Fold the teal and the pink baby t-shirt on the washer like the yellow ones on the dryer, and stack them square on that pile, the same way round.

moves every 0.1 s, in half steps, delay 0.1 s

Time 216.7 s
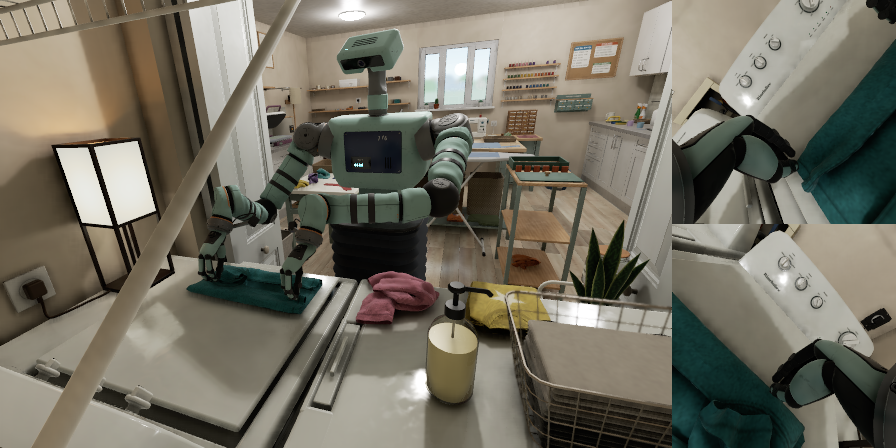C520 R418602431498600496462496407003t513532603i518547605m503548605e432588522 L470604411498600496547505588003t513468604i518452605m504452605e558557434

R501518502506500498500 L504510502
R505516509 L506510508502500499500
R507512512 L506510511
R510506515 L507506512
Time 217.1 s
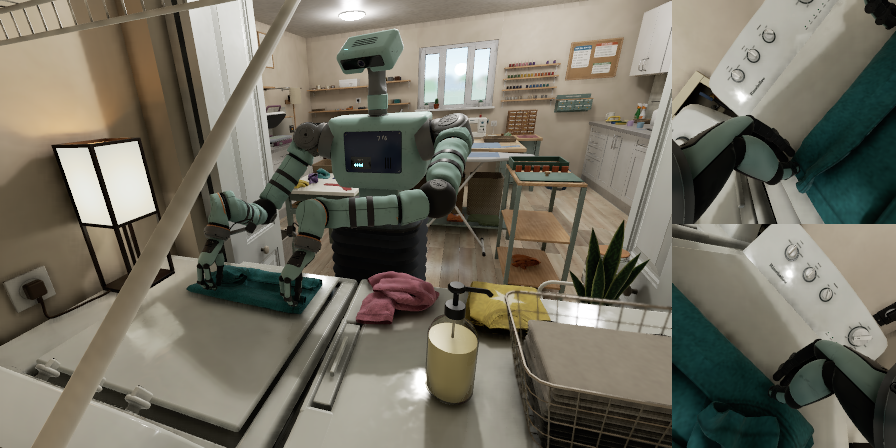C520 R417606430501600500462500407007t513530604i518549605m503549605e432588521 L470607411500600500547500588007t513471604i518451605m504451605e557558435

R509500518 L507502512
R512498521 L507500512
R514498524 L507500515
R514496527 L510500515
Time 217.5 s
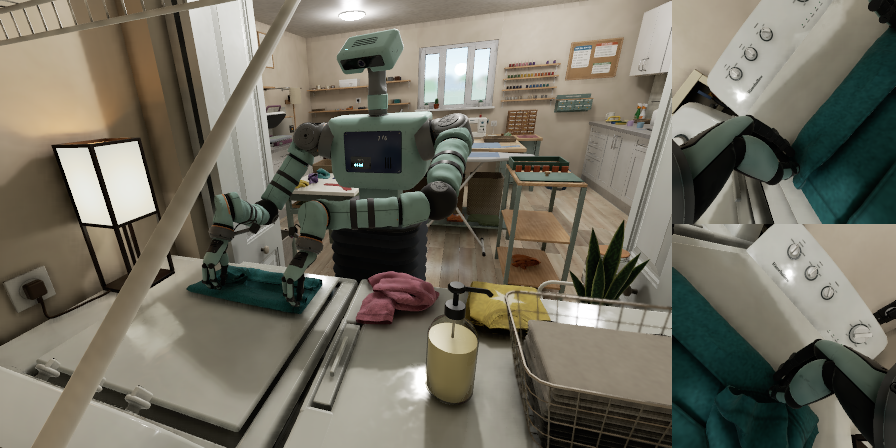C520 R419607434500600500462500407007t513530604i518549605m503549605e433589525 L471608413500600500547500588007t513471604i518451605m504451605e558559435

R514496530 L510498515
R517496530 L510498515e505498496
R517498530 L509500518
R515498529 L508500517
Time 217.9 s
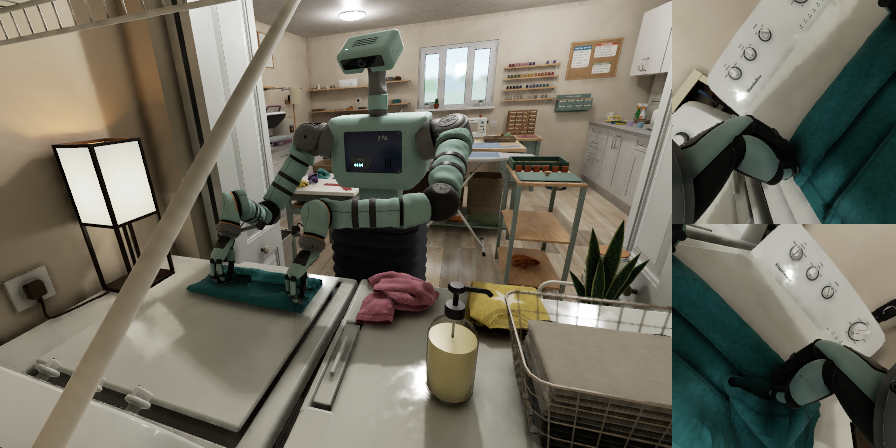C520 R422607440500600500462500407007t513530604i518549605m503549605e434592530 L473609416500600500547500588007t513471604i518451605m504451605e559560435

R516496526 L508498517
R516498526 L510498515
R515498529 L511498517
R515500529 L509500518
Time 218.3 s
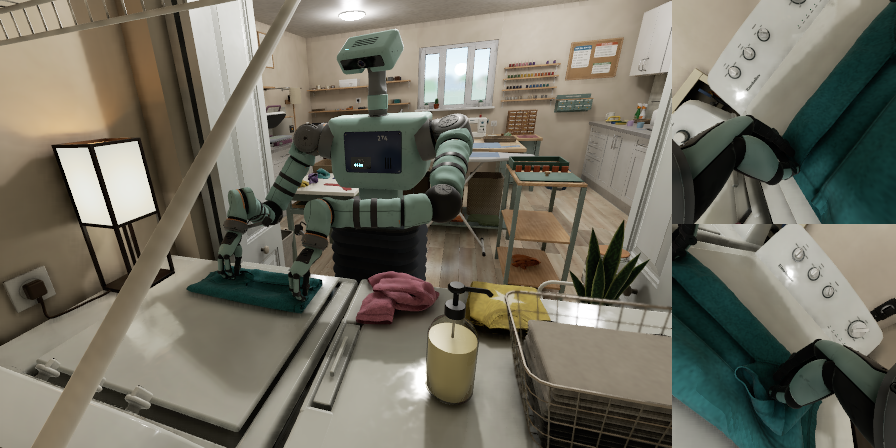C520 R425608446500600500462500407007t513530604i518549605m503549605e435594535 L474609420500600500547500588007t513471604i518451605m504451605e560561435

R516500526 L508500517
R514498524 L507498515
R513498523 L508498514
R511496520 L508496514
